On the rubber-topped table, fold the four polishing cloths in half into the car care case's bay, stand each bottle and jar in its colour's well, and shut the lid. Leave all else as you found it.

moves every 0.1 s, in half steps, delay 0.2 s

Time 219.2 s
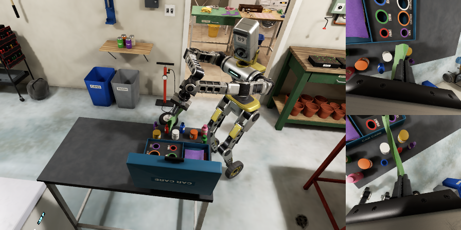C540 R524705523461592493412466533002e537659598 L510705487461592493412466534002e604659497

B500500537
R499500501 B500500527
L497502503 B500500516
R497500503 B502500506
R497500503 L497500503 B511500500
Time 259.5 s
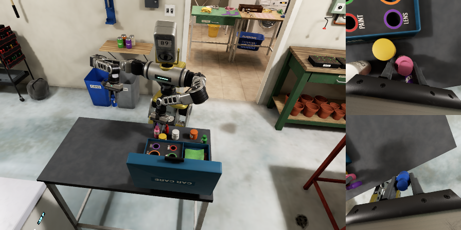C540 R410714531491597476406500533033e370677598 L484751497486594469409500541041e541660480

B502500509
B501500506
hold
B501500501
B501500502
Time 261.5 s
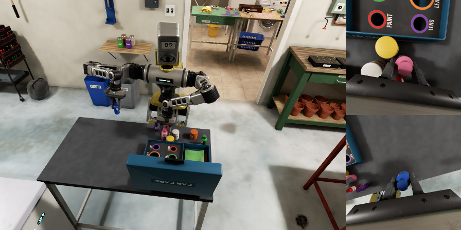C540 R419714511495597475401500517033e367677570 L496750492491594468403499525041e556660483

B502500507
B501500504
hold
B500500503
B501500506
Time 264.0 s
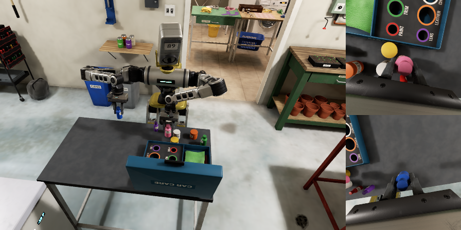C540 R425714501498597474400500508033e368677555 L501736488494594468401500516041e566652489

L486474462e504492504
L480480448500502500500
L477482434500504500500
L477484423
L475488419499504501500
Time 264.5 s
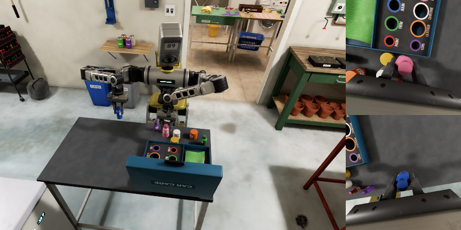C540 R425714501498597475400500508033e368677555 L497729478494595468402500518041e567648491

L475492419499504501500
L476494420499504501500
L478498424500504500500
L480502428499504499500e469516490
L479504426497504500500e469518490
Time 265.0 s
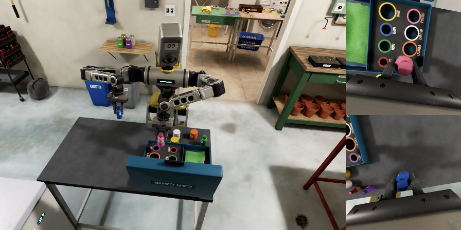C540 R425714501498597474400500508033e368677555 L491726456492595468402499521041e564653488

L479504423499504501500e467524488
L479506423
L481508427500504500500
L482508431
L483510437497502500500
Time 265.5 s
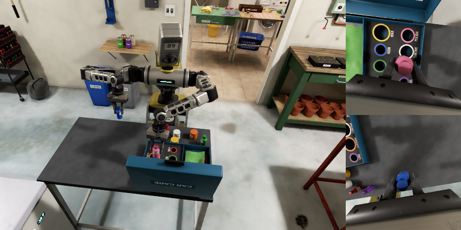C540 R425714501498597474400500508033e368677555 L485728436491595469403499524041e555660485

L487510447
L489510456
L492512465
L494516472
L495520476
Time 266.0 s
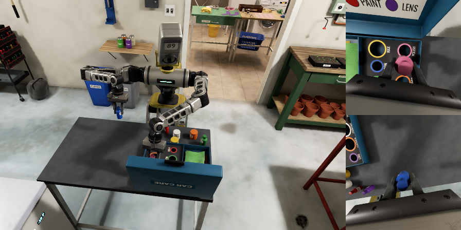C540 R425714501498597475400500508033e368677555 L482731422491594468403500526041e544668483

L494522478
L495522482
L497520483
L498516487
L498512493
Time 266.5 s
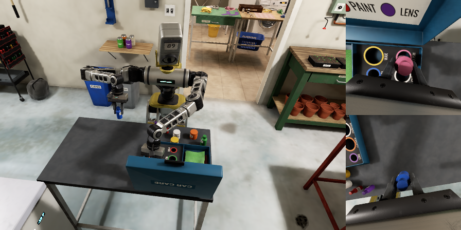C540 R425714501498597475400500508033e368677555 L480736416491594468403500526041e537674483

hold
hold
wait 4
L501498499
hold
hold
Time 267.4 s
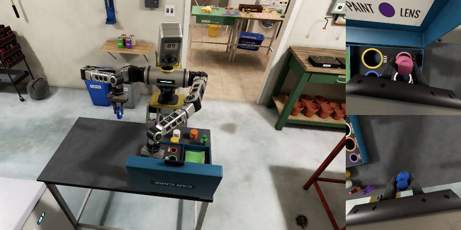C540 R425714501498597475400500508033e368677555 L480738414491594468403500526041e534677484

hold
L497502500500502500500
L496504502
L494508500
L493510499
L493512499
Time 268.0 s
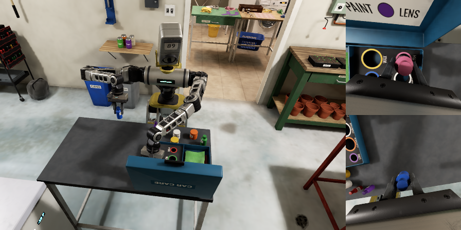C540 R425714501498597475400500508033e368677555 L480739414491594468404499527041e534677484

L494512500499500499500
L497512500
L500512500
L500512500
L500514500
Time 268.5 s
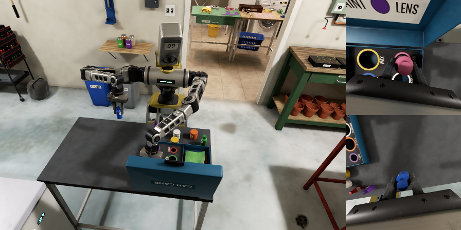C540 R425714501498597475400500508033e368677555 L478742414491594468404500527041e531680484

L500514500
L500514500
L500514500
L499514501
L500514500
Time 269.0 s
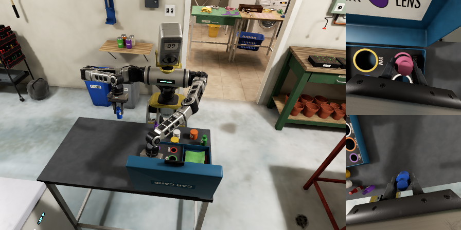C540 R425714501498597475400500508033e368677555 L478746414491594468404500527041e531682484

L500512500
L500510500
L500506500
hold
hold
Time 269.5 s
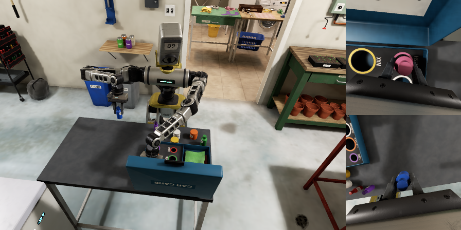C540 R425714501498597474400500508033e368677555 L478749414491594467404500527041e530684485

L501504501500500500513
hold
hold
hold
L500498500
L500490500
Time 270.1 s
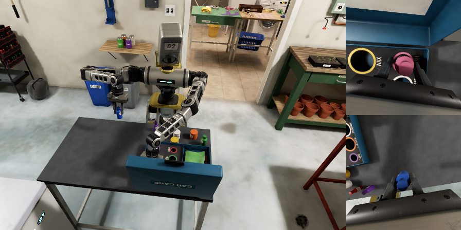C540 R425714501498597475400500508033e368677555 L478750414491594467404500527054e531684484

L499480501
L500468503
L502462504
L502458507
L503456508
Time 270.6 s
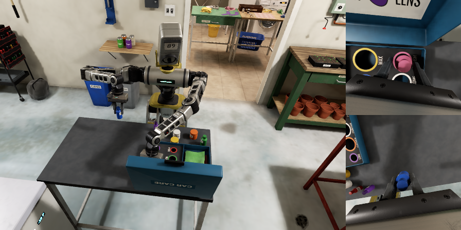C540 R425714501498597475400500508033e368677555 L478745414491594467404500527054e532682484

L505456513
L506456517500500500503
L506462520
L509470522500500500504
L514480529
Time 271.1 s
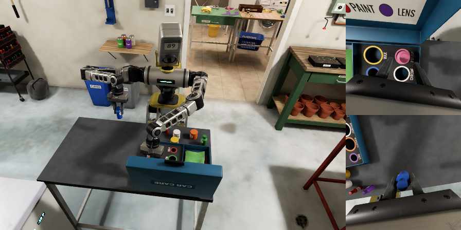C540 R425714501498597475400500508033e368677555 L479733418491594467404500527057e537673483

L519488538501500501503
L525492549
L531492557501500499503
L539492564501500499500e557462510
L542494570503498500504
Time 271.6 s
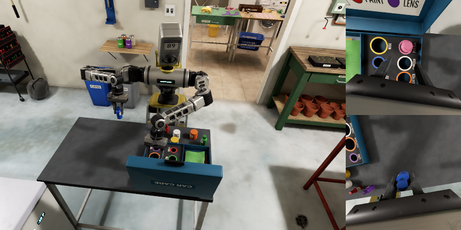C540 R425714501498597475400500508033e368677555 L484729428490594467404500527065e549666483

L543496574
L543496574503500500503
L542496570
L539498567501498499500
L537502565503498497500
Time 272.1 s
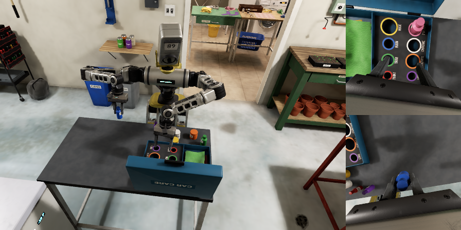C540 R425714501498597474400500508033e368677555 L496727447491594468403499526072e565657487

L537506565
L537510565503498500500e537486519
L537514565
L534516563
L530518556503500500500
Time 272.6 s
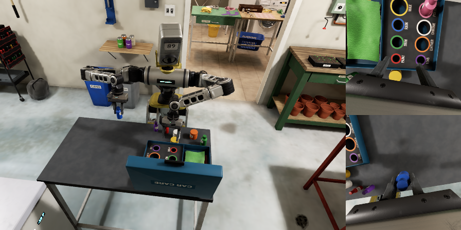C540 R425714501498597475400500508033e368677555 L506728464492595469403500524072e577653491

L524518545
L518520533501498499500
L511524521
L505528513
L503530508
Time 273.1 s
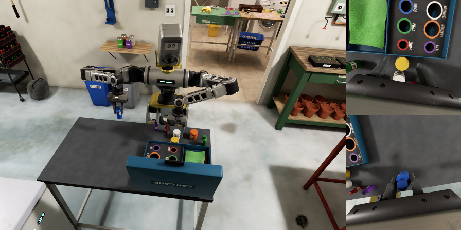C540 R425714501498597475400500508033e368677555 L513733477492595470403500524072e583653494

L503530506
L502526504e493508493
L500520503
hold
hold
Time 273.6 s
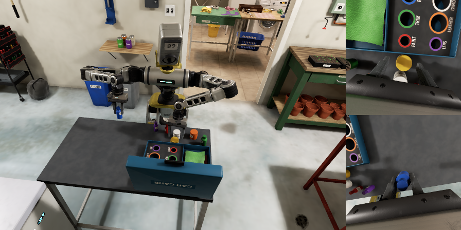C540 R425714501498597474400500508033e368677555 L513741478493595470403500523072e582657492

hold
L499506501
L497516503
L496522504
L496524504
L497524503
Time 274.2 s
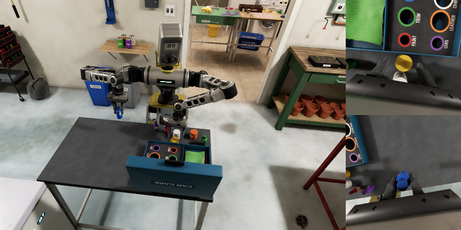C540 R425714501498597475400500508033e368677555 L513743479493595470403500524072e581658491

L499524501
L499522501
L500520503500500500497
L500514500
L500510500
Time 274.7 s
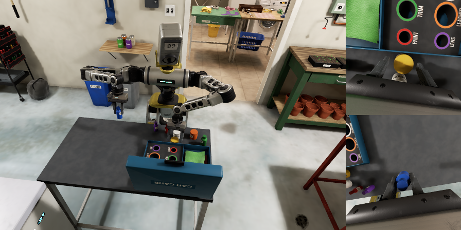C540 R425714501498597475400500508033e368677555 L512749480493595470403500524072e579662489

L500506500
hold
hold
hold
L500500500500500500496
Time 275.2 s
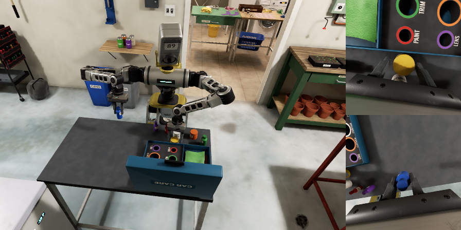C540 R425714501498597474400500508033e368677555 L512752480493595470403500524069e579664488

hold
L500500500500500500496
hold
L500500500500500500496
hold
L500500500500500500496
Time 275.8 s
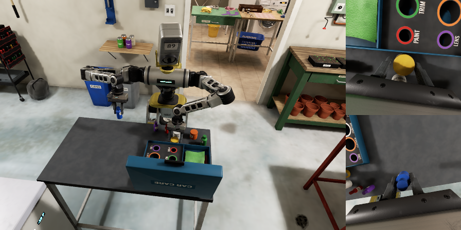C540 R425714501498597475400500508033e368677555 L512752480493595470403500524061e579664488

hold
L500500500500500500496
hold
L500500500500500500496
hold
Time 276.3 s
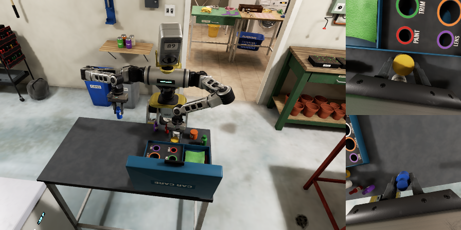C540 R425714501498597475400500508033e368677555 L512752480493595470403500524052e579664488

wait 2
L500492500e497488503
L500484503
L500476503
L501472501
L500464500
L500458497
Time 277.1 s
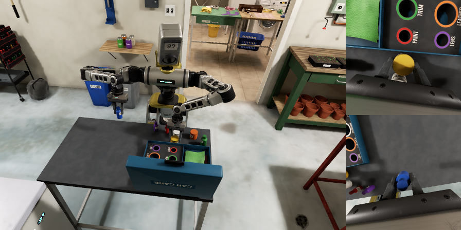C540 R425714501498597475400500508033e368677555 L512748480493595470403500524052e579662489

L498454493
L498452490
L500458489
L500466486e503478511
L498478479
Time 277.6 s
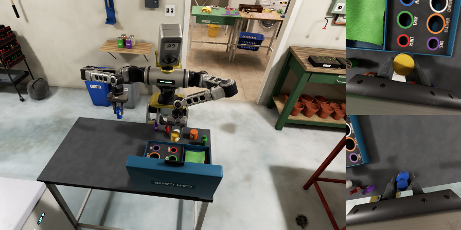C540 R425714501498597474400500508033e368677555 L512737479493595470403500524052e582656492

L496486469
L496492455
L494492442
L492492432
L492494427
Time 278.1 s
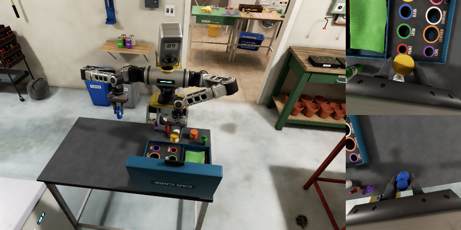C540 R425714501498597475400500508033e368677555 L511732470493595470403500523052e582653494

L492496421
L493496420e478508488
L492496421
L494498425
L494500428
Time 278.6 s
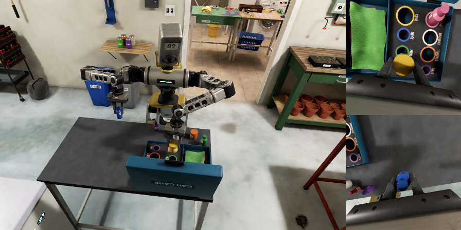C540 R425714501498597475400500508033e368677555 L509731449493595470403500524052e578656491

L494502425
L492504424
L492508424
L494510425
L492512432
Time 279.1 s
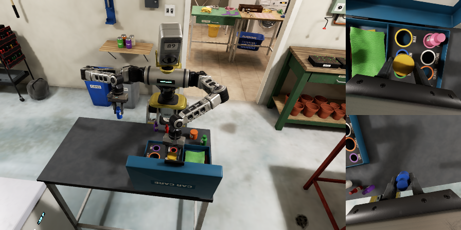C540 R425714501498597474400500508033e368677555 L507732429493595471403500524052e570662486

L494512445
L495512459
L496512472
L498516482
L500518489
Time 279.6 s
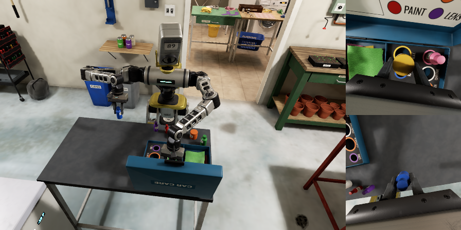C540 R425714501498597474400500508033e368677555 L506735414493595471403500524052e559670483

L500520492
L500518492
L500516492
L500514494
L500508497
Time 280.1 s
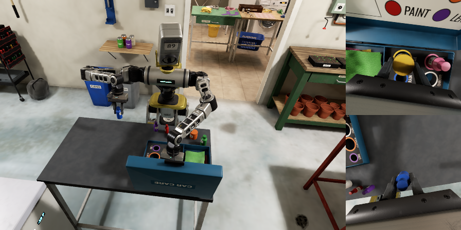C540 R425714501498597475400500508033e368677555 L506740411493595470403500524052e556674482

L499504499
hold
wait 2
L500502500
L499506501
L499512501499498499500
